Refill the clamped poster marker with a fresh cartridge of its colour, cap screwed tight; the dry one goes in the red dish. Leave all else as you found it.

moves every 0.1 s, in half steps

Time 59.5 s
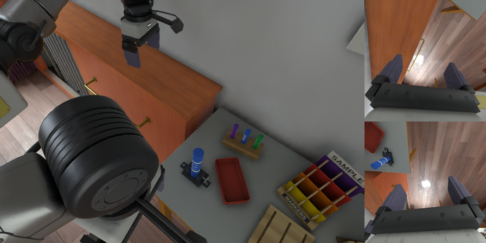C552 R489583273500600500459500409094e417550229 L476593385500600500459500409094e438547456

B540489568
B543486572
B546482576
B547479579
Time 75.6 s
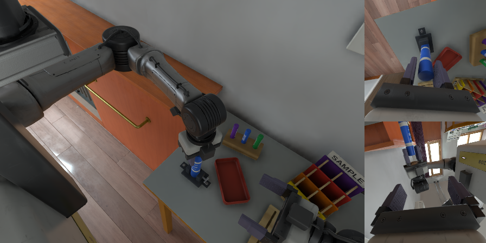C552 R541613288420509559441500420094e569593181 L515632322500600501590499543037e462588385

L502502500500530500500
L500500500500560500500
L500498500500584500500
L500500500500602500500
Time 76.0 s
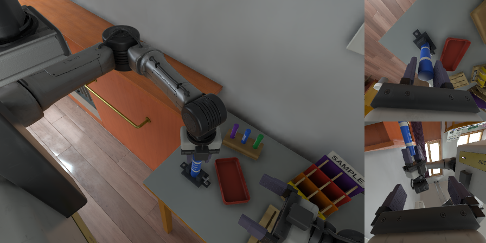C552 R541613288420509559441500420094e569593181 L515632322501600500600499494037e462588385

L500500500500608500500e500490500
L500500500502610500500
L500500500502610500500
L500500500500610502500
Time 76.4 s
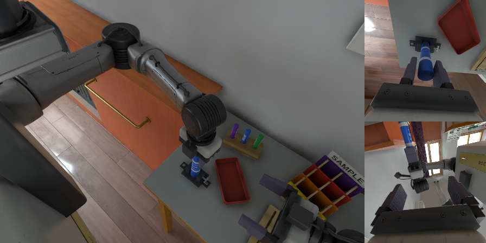C552 R541613288420509559441500420094e569593181 L515632322501600500563500422037e462586385

L500500500500610502500
L500500500500610500500e502486500
Re500500498 L500500500502610500500
L500498500502610500500
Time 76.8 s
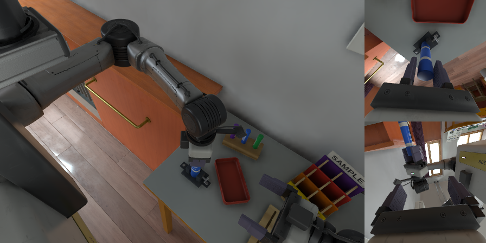C552 R541612288420509559441500420094e569593181 L515631322501600501485501401037e462584385

L502498500500610500500
L500502500500610502500
L498500500500610502500
L500500500500610500500
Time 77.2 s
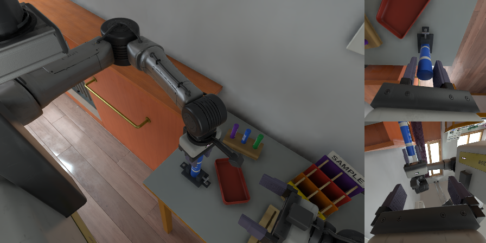C552 R541613288420509559441500420094e569593181 L515632322500600500417500445037e462583385

L500500500500610500500
L500500500502610500500
L500500500502610500500
L500500500500610500500
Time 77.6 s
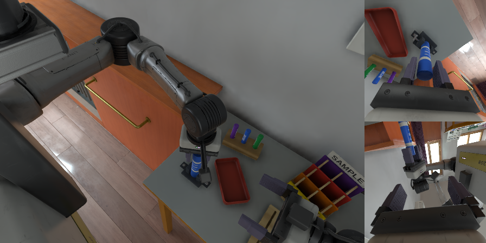C552 R541613288420509559441500420094e569593181 L515632322500600501403500525037e462583385

L500500500500610500500e500492500
L500500500500610500500
L500500500500610500500
L500500500500610500500
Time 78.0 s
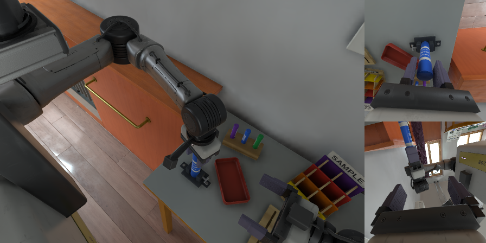C552 R541613288420509559441500420094e569593181 L515632322501600500453500588037e462582385

L500500500502610500500
L500500500502610500500e504488498
L500500500500610502500
L500498500500606502500
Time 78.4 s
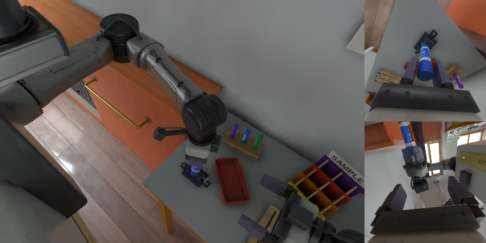C552 R541613288420509559441500420094e569593181 L515632322500600500533500594037e462580385

L500500500500594500500
L500500500500574500484
L500500500500544500500
L500500500500518500500
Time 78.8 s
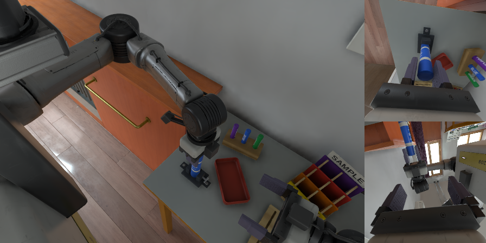C552 R541613288420509559441500420094e569593181 L515632322500600500572499569031e462580385

hold
hold
L500500500500500500500
hold
L500500500500500500490
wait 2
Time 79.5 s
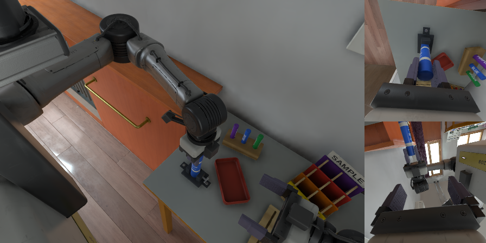C552 R541613288420509559441500420094e569593181 L515632322500600500573500569029e462580385

L500500500500468500500
L500500500500434500500
L500500500500412500500e500498500
L500500500500398500500
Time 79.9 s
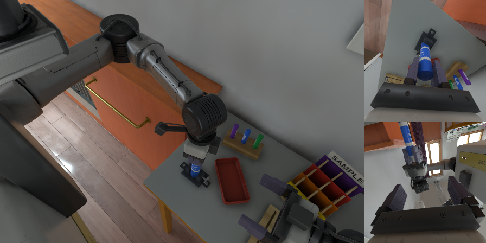C552 R541612288420509559441500420094e569593181 L515632322500600500529500596029e462581385

L500500500500392498500
L500500500500390498500
L500500500500390500500e500502500
L500500500500390498500
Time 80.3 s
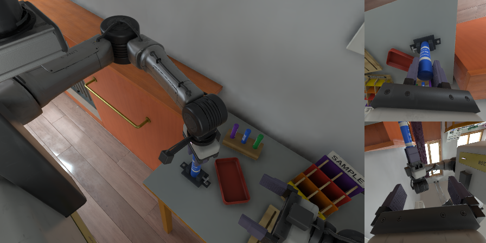C552 R541612288420509559441500420094e569592181 L515632322500600500449500586029e462581384

L500500502500390498500
L500500502500390498500e500498500
L500500502500390498500
L500500502500390498500
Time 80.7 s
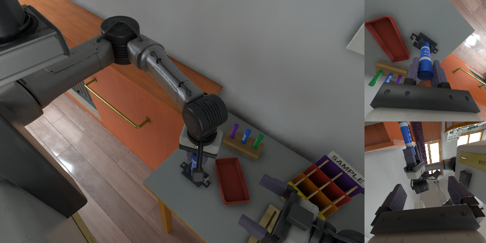C552 R541613288420509559441500420094e569593181 L515632322500600500402500520029e462582384

L500500502500390498500
L498500502500390498500
L498500502500388498500
L498500502500390498500e498502500
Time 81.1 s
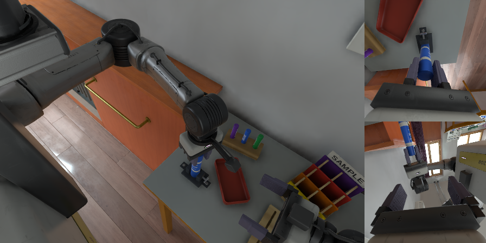C552 R541612288420509559441500420094e569593181 L515631322500600500419500441029e462584385

L498500502502390498500
L498500502502390498500
L498500502500390498500e498502502
L498500502502390498500
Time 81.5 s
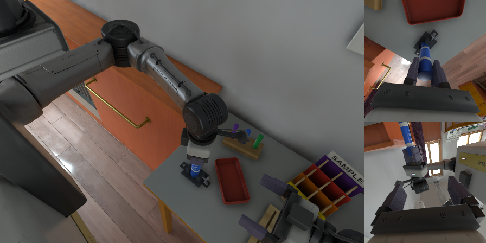C552 R541613288420509559441500420094e569592181 L515631322500600500489500401029e462584385

L498500500502390500500
L498500500500390498500
L498500500502390498500
L498500500500390500500e500500500
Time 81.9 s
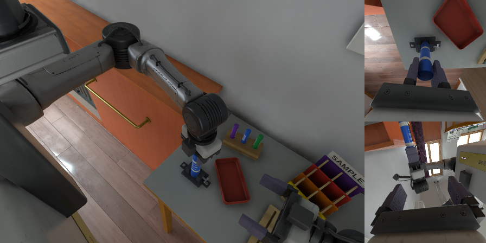C552 R541612289420509559441500420094e569593181 L515631322500600500566500425029e462586384

L498500500500390500500
L498500500500390500500
L498500500500390500500
L498500500500392500500
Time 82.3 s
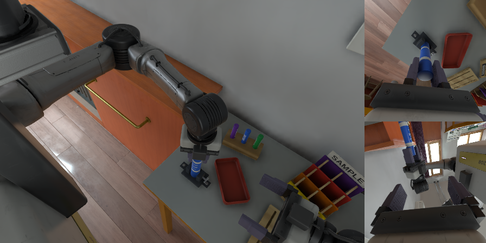C552 R541612288420509559441500420094e569593181 L515631322500600500600500498029e462587384

L498500500500404500500
L498500500500424500510e500498500
L498500500500456500508
hold
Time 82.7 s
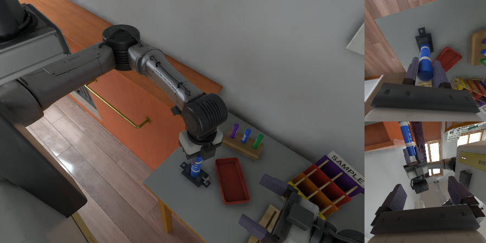C552 R541612288420509559441500420094e569593181 L515631322500600500590500543036e462587384

hold
L500500500500504498500
L502500500500530498500
L502500500500560500500
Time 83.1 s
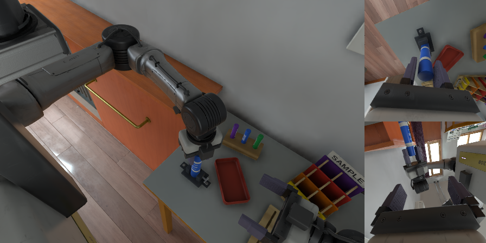C552 R541613288420509559441500420094e569593181 L515631322501600500596499529037e462587385

L500500500500584502500
L500500500502602500500
L500500500502608500500
L500500500500610500500e500490500
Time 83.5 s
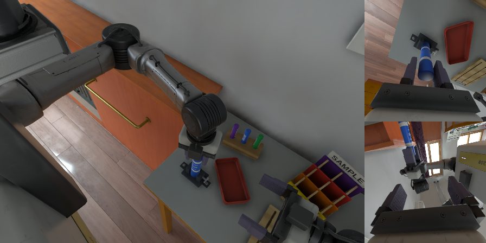C552 R541613288420509559441500420094e569593181 L515631322500600501589500455037e462587385

L500500500500610502500
L500500500500610500500
L500500500500610500500
L500500500502610500500
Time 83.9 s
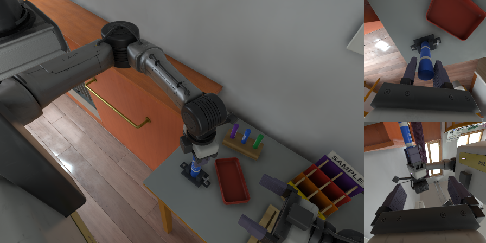C552 R541613288420509559441500420094e569592181 L515631322501600500527500404037e462585385

L500500500502610500500
L500500500500610502500e502486500
L500500500500610502500
L500498500500610500500
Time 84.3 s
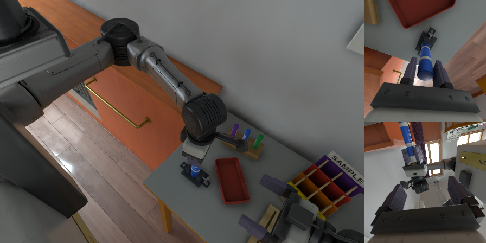C552 R541613289420509559441500420094e569593181 L515631322500600500447500415037e462583385

L500498500500610500500
L500502500502610500500
L500502500502610500500
L500500500500610500500e500488500
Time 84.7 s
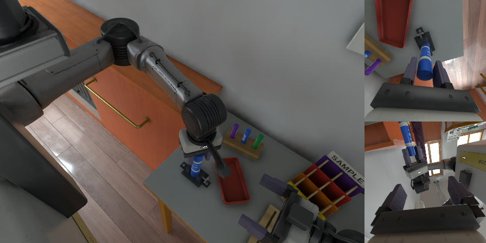C552 R541613288420509559441500420094e569593181 L515631322501600500402501483037e462583385

L500500500500610502500
L500500500502610500500
L500500500500610500500
L500498500500610500500
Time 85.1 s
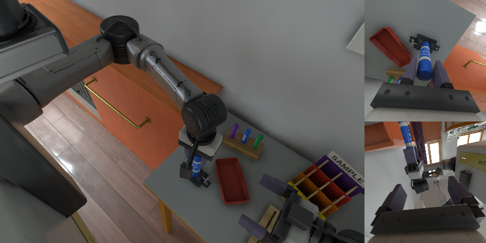C552 R541613288420509559441500420094e569593181 L515631322500600500421500561037e462581385

L500500500500610500500
L500500500502610500500
L500500500502610500500
L500500500500610500500e500492500
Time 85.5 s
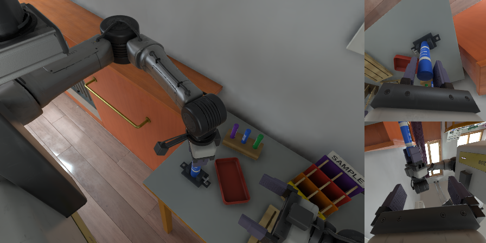C552 R541613288420509559441500420094e569593181 L515631322501600501492499600037e462581385

L500500500500610502500
L500500500500608502500
L500500500500594500500
L500500500500574500484
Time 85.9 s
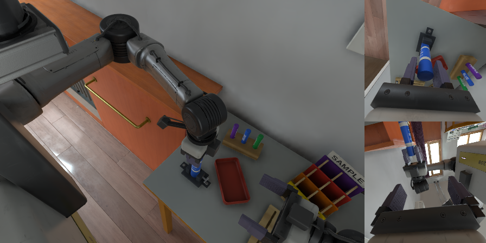C552 R541613288420509559441500420094e569593181 L515631322500600500562500578037e462580385

L500500500500544500500
L500500500500518500500
hold
hold
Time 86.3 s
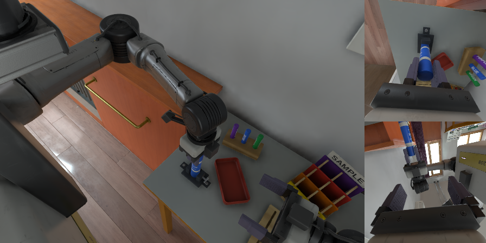C552 R541613288420509559441500420094e569593181 L515631322500600500572500569029e462581385

hold
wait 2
L500500500500468500500
L500500500500436500500e502494500
L500500500500412500500
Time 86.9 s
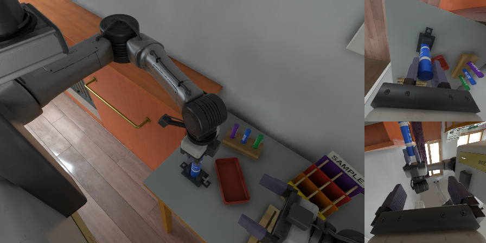C552 R541613288420509559441500420094e569593181 L515631322500600500554500584029e462580385

L500498500500398500500
L500498500500392498500
L500498500500390498500
L500498500500390500500e502496500
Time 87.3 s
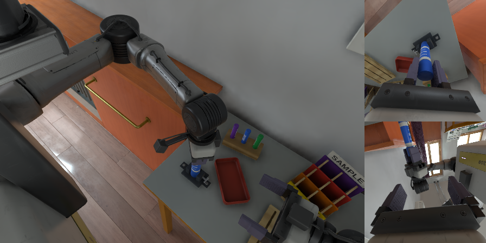C552 R541613288420509559441500420094e569593181 L515631322500600500478500597029e462581385

L500498500500390498500
L500498502500390498500
L500498502500390498500
L500498502500388498500
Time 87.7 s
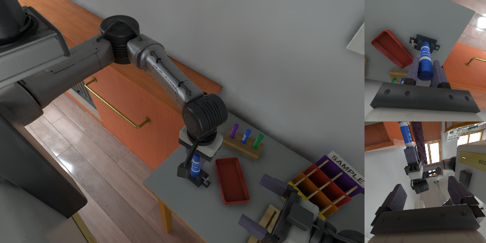C552 R541612288420509559441500420094e569593181 L515631322500600501413500549029e462581384

L500498502500388498500
L500496502500390498500e500496500
L498496502500390498500
L498496502500390498500
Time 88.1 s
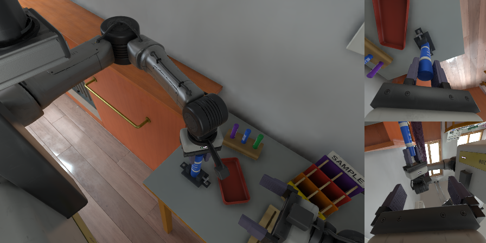C552 R541613288420509559441500420094e569594181 L515631322500600500405500468029e462582384

L498496502500390498500
L498496502500390498500
L498496502500390498500
L498496502500390498500
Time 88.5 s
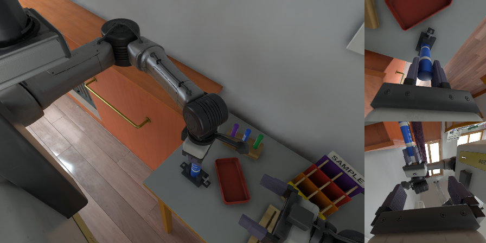C552 R541612288420509559441500420094e569593181 L515631322500600500460500409029e462584385

L498496502500390498500e498498500
L498496500502390498500
L498496500502390498500
L498494500500390498500e498502502
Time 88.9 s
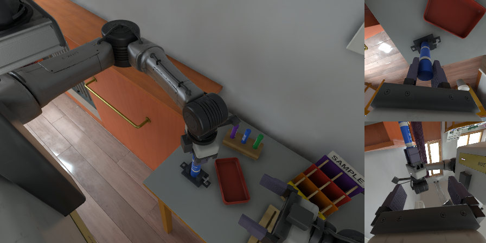C552 R541613289420509559441500420094e569592182 L515631322500600500540500409029e462584384

L498494500500390498500
L498494500500390500500
L498494500500390500500e500500500
L498494500500390498500
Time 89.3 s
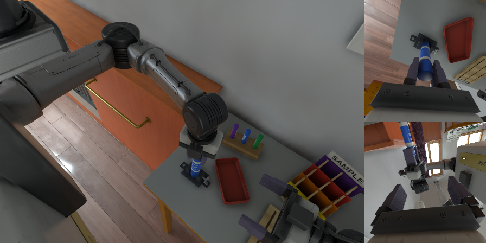C552 R541612288420509559441500420094e569592181 L515631322500600500595500468029e462585385

L498494500500392500500
L498494500500404500500
L498494500500424498500e500496500
L498494500500456500500
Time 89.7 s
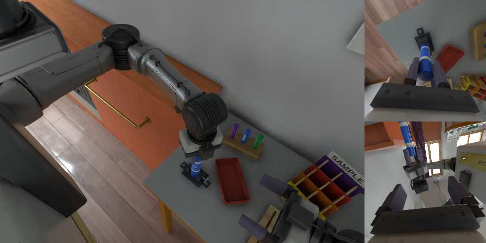C552 R541613288420509559441500420094e569593181 L515631322500600500593500538029e462586385

hold
hold
hold
L500496500
L500500500500502500510
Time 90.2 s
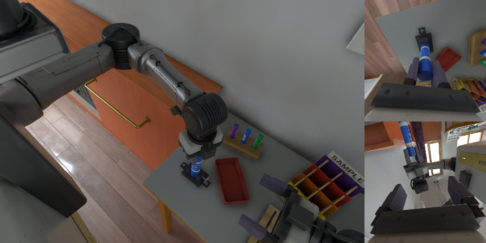C552 R541612288420509559441500420094e569593181 L515631322500600500590500544029e462586385

L500500500500502500508
hold
hold
L498500500500504500500
